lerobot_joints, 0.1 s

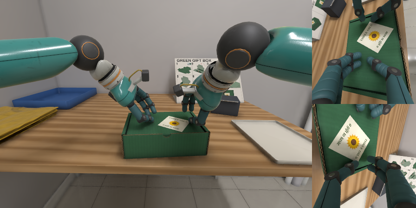R joints 60 41 -49 102 34 -74 53, 594 -105 105, 66 14 -74, 72 15 67, 19, tips 0 -21 147, 12 15 147, -12 15 147. L joints 65 36 -47 81 72 -58 41, 599 19 96, 34 -56 -75, -92 -4 -39, 11, tips 0 15 146, 12 -14 146, -12 -14 146. Torso joints 481. Base. Head 0 18. Camera 201 0 260, 95 0 -31, 0 -100 0
{"right_j1.pos": 60.3, "right_j2.pos": 41.5, "right_j3.pos": -48.7, "right_j4.pos": 102.4, "right_j5.pos": 33.5, "right_j6.pos": -74.4, "right_j7.pos": 52.8, "right_grip.pos": 15, "right_thumb_x.pos": 0.0, "right_thumb_y.pos": -21.0, "right_thumb_z.pos": 146.9, "right_index_x.pos": 11.5, "right_index_y.pos": 14.8, "right_index_z.pos": 147.0, "right_middle_x.pos": -11.5, "right_middle_y.pos": 15.2, "right_middle_z.pos": 146.6, "left_j1.pos": 65.1, "left_j2.pos": 36.4, "left_j3.pos": -47.1, "left_j4.pos": 81.4, "left_j5.pos": 71.9, "left_j6.pos": -57.9, "left_j7.pos": 41.5, "left_grip.pos": 9, "left_thumb_x.pos": 0.0, "left_thumb_y.pos": 15.0, "left_thumb_z.pos": 145.5, "left_index_x.pos": 11.5, "left_index_y.pos": -13.6, "left_index_z.pos": 146.2, "left_middle_x.pos": -11.5, "left_middle_y.pos": -13.5, "left_middle_z.pos": 146.2, "t1.pos": 481.2, "forward.pos": 0.0, "left.pos": 0.0, "turn_left.pos": 0.0, "pan.pos": 0.0, "tilt.pos": 18.1}

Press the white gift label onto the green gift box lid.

{"right_j1.pos": 59.4, "right_j2.pos": 44.4, "right_j3.pos": -48.6, "right_j4.pos": 104.6, "right_j5.pos": 38.0, "right_j6.pos": -69.4, "right_j7.pos": 45.5, "right_grip.pos": 12, "right_thumb_x.pos": 0.0, "right_thumb_y.pos": -16.9, "right_thumb_z.pos": 145.9, "right_index_x.pos": 11.5, "right_index_y.pos": 14.7, "right_index_z.pos": 147.0, "right_middle_x.pos": -11.5, "right_middle_y.pos": 15.2, "right_middle_z.pos": 146.6, "left_j1.pos": 64.9, "left_j2.pos": 36.1, "left_j3.pos": -47.4, "left_j4.pos": 81.1, "left_j5.pos": 71.6, "left_j6.pos": -57.8, "left_j7.pos": 41.4, "left_grip.pos": 15, "left_thumb_x.pos": 0.0, "left_thumb_y.pos": 21.7, "left_thumb_z.pos": 147.4, "left_index_x.pos": 11.5, "left_index_y.pos": -13.9, "left_index_z.pos": 146.3, "left_middle_x.pos": -11.5, "left_middle_y.pos": -14.3, "left_middle_z.pos": 147.0, "t1.pos": 480.9, "forward.pos": 0.0, "left.pos": -0.1, "turn_left.pos": 0.0, "pan.pos": -0.1, "tilt.pos": 18.1}
